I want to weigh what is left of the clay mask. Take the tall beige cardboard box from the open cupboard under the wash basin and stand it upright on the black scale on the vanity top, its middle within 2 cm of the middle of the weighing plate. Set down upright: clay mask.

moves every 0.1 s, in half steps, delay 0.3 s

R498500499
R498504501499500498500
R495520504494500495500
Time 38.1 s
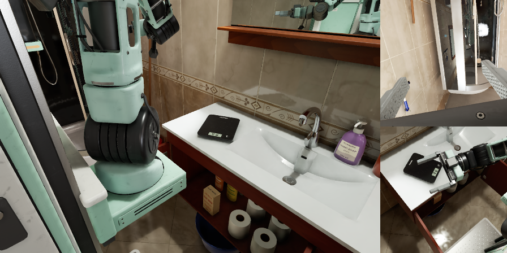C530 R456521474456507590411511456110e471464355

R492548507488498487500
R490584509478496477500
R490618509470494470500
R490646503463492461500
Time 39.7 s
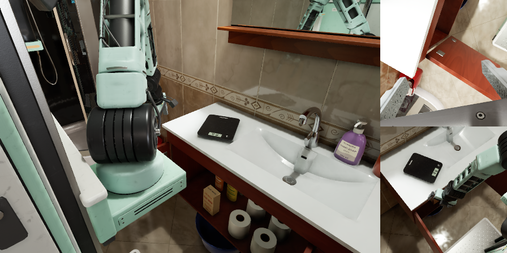C530 R472620455514595527487529405110e464484404

R537532493484464455500e472552540
R527520498489472464500e476544530
R519514500494478473500e482532522
R511508501497486482500e490522516
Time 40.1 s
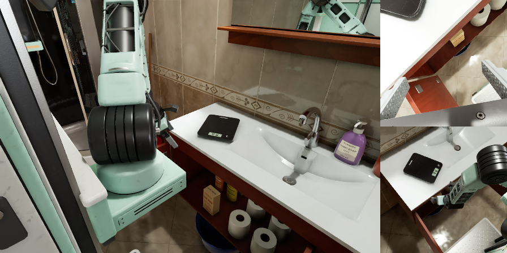C530 R483633450545587521526510404110e458497417

R504502499498494492500e495510506
hold
hold
hold
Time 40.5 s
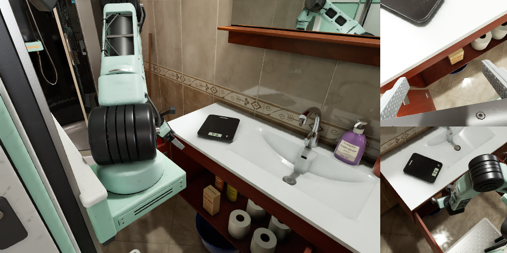C530 R487635451556579525539501408110e454505422

hold
hold
hold
R498498499
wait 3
R499502498
R499512498e500514500
R499526498e500528500
R500540500e500540500
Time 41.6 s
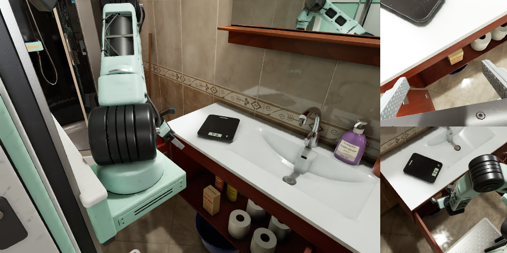C530 R487635451556579524540500408110e454505422

R500550500e499550504
R499554498e500554506
R499546498e501546502
R498542501e500544500
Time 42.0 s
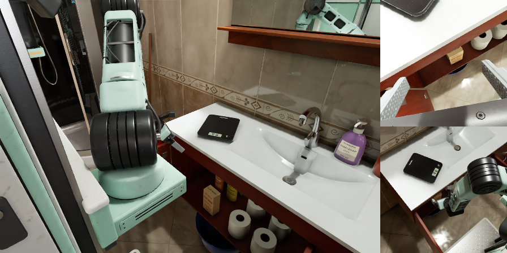C530 R487641450556579524540500408110e454510422

R498542501e500544500
R499542498e500542500
R499540498e499540498
R499542498e499542498
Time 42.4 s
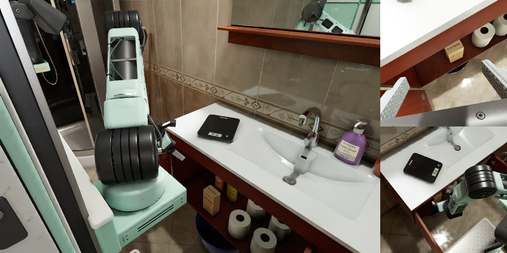C530 R487651450556579524540500408110e454521423

R500544500e500544500
R500542500e500544500
R500540500e500542500
R498534499e501536496
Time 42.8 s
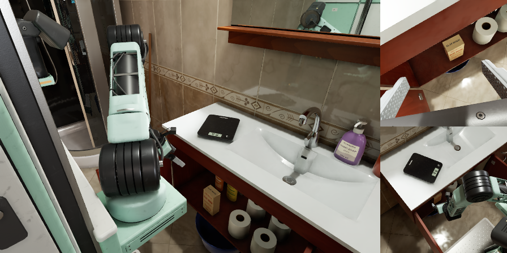C530 R487660450556579524540500408110e454530423

R498522499e501526491
R499508498
hold
hold
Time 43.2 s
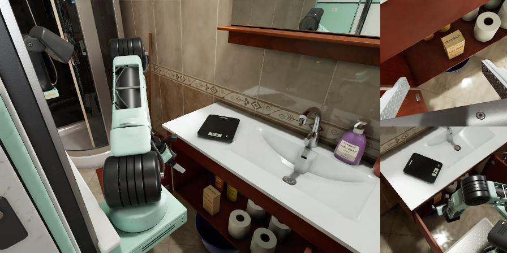C530 R487669450556579524540500408110e454538423

hold
hold
R506514505502498499488
R515530508
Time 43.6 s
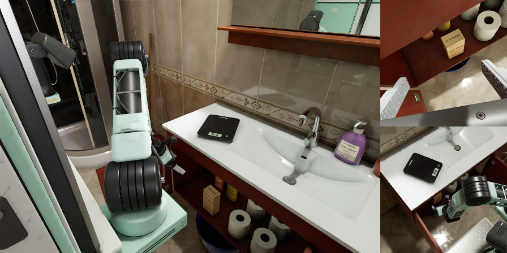C530 R487670450556579524540500408110e454540422

R526546509501496498500
R533558511501494496500
R541574512503492495500
R547586511503490495500
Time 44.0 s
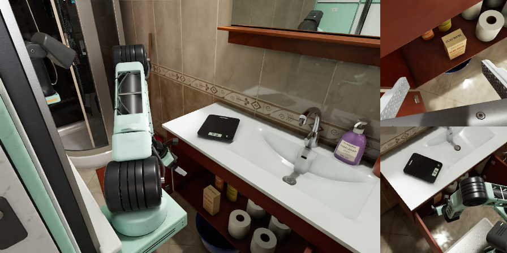C530 R489674452556578526541500409110e455543424

R552592505503488497500
R552590501503488497500
R553590494503488495500
R551588490503486495500
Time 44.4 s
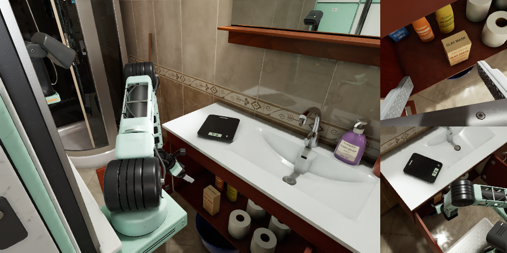C530 R498691454558576530547500411098e459558433

R548584487505486494500
R544576486505488496500
R533564486503490497500
R528550487503492497500
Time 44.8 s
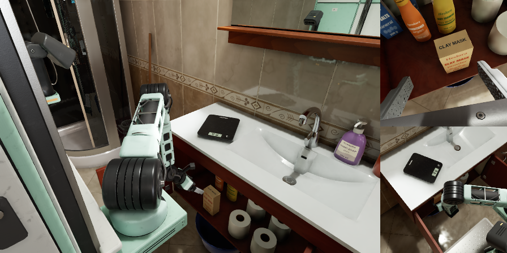C530 R509710453557574537554500416098e468579439

R518536490503494497500
R512524492501496498500
R505512494
R501502498
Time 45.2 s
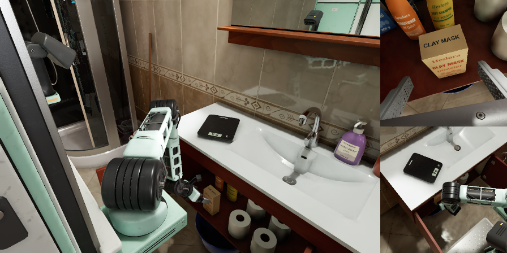C530 R515721451556572542560500420098e475596440

hold
hold
hold
R511506507
R524516518501498498500
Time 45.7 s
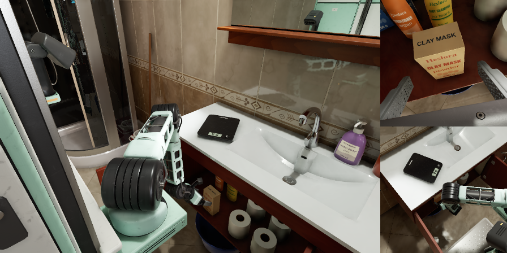C530 R517725450556571543561500421098e476600440

R537528526
R544532533503498497500
R544532533503498497500
R539528530503498497500
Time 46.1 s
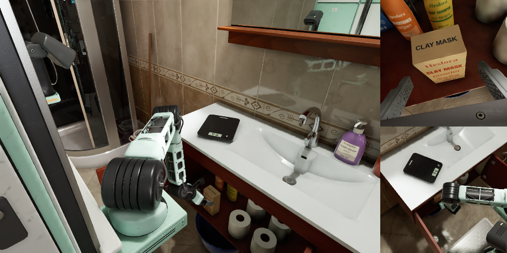C530 R521727452556570544562500421098e478602440

R529524525501498498500
R523518520
R517512514
R513508509501500498500
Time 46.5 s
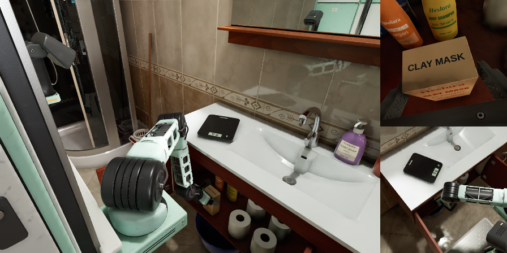C530 R529734459557568546562500422098e482609439

hold
hold
hold
R500498500500500500497
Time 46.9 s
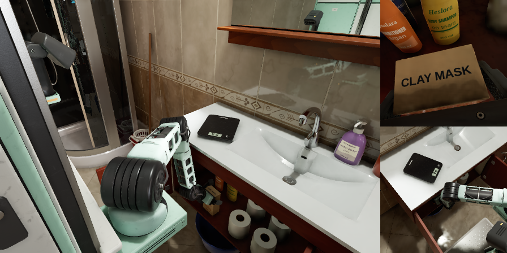C530 R533737462558567546563500422098e484613438

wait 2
R498498499
R498498499500500500497
hold
R500498500500500500497
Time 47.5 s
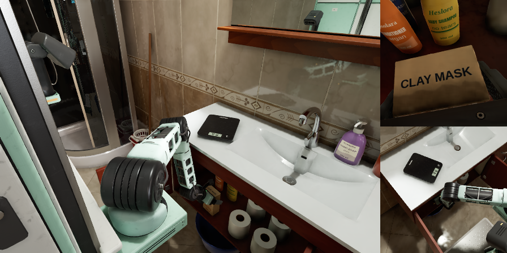C530 R533737462558567546563500422095e484613438

hold
R500498500500500500497
hold
R499498498500500500497
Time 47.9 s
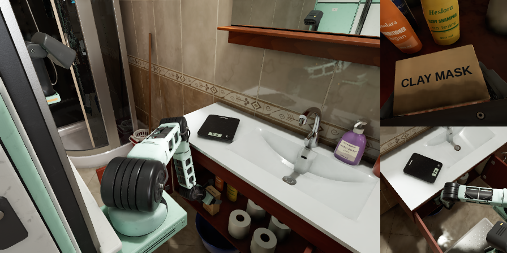C530 R533737462558567546563500422089e484613438

hold
R498498501500500500497
hold
R500498500500500500497
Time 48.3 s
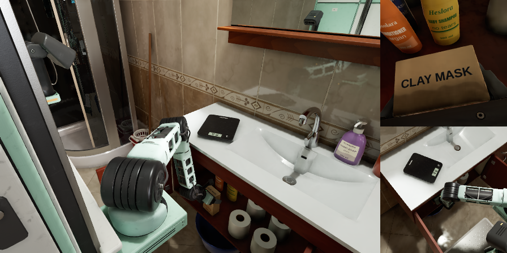C530 R533737462558567546563500422083e484613438

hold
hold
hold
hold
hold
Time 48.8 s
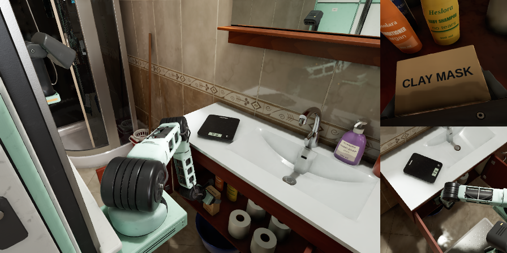C530 R533737462558567546563500422079e484613438

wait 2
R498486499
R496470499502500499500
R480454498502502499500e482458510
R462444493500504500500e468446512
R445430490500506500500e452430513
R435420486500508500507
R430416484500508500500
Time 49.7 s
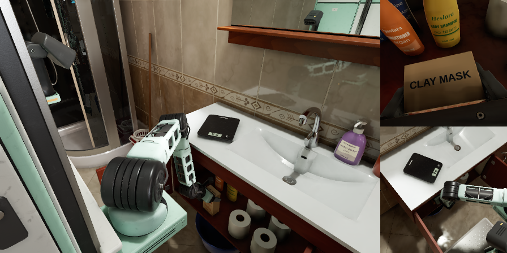C530 R531732461558567546562500422080e483608439

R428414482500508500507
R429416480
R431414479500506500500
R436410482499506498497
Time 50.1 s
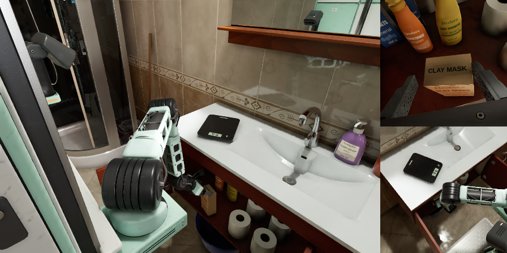C530 R519716459560567544559500419082e473592441

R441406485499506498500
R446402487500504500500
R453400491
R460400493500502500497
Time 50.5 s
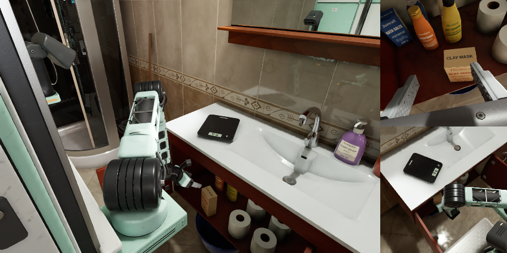C530 R505698455561567541555500417079e462574438

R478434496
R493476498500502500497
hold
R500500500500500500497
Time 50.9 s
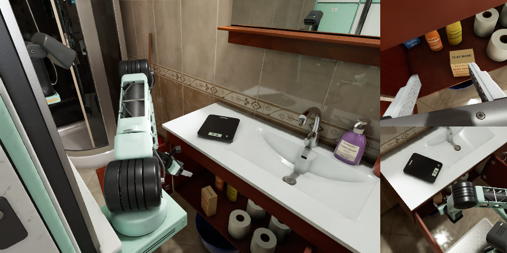C530 R495678453562567540554500416073e455553430

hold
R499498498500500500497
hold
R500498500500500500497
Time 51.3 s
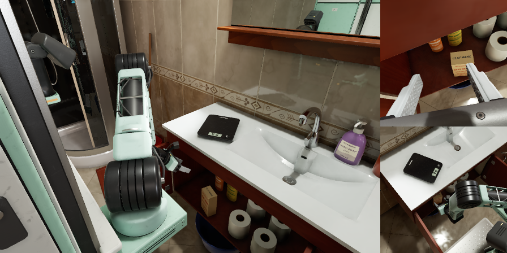C530 R494675453562568539553500415067e454550428

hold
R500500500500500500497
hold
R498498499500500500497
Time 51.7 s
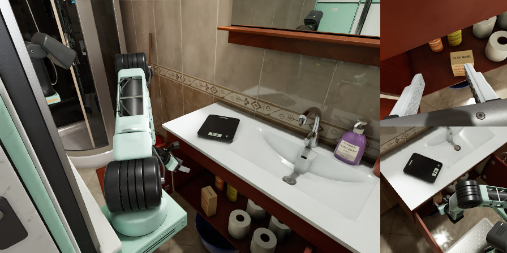C530 R494675453562568539553500415061e454550428

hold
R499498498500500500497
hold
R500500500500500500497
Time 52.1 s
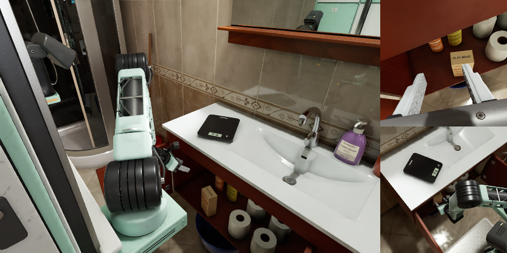C530 R494675453562568539553500415055e454550428

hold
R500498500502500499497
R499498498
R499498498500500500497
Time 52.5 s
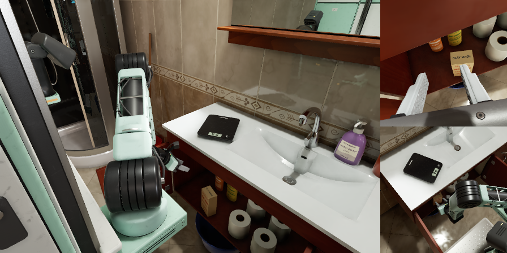C530 R494675453562568539553500415049e454550428

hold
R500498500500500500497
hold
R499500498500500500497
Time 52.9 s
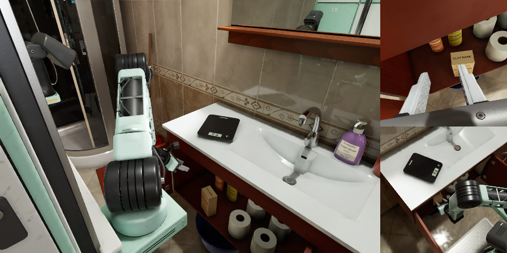C530 R494675453562568540553501415043e454550428

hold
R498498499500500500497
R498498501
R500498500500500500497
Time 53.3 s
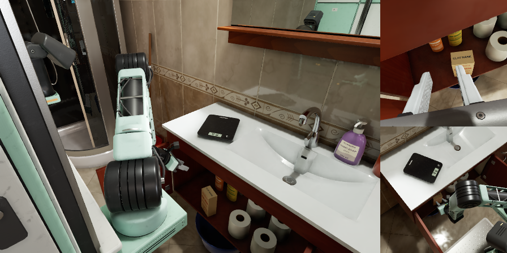C530 R494675453562568540553501415037e454550428

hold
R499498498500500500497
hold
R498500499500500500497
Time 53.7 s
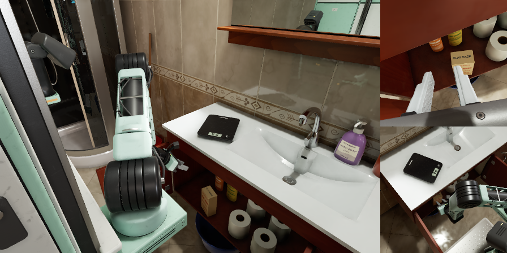C530 R494675453562568539553501415031e454550428

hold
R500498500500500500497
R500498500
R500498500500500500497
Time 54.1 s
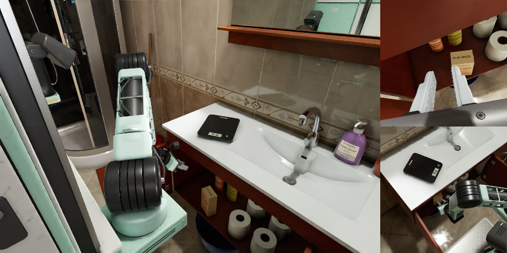C530 R494675453562568539553501415025e454550428

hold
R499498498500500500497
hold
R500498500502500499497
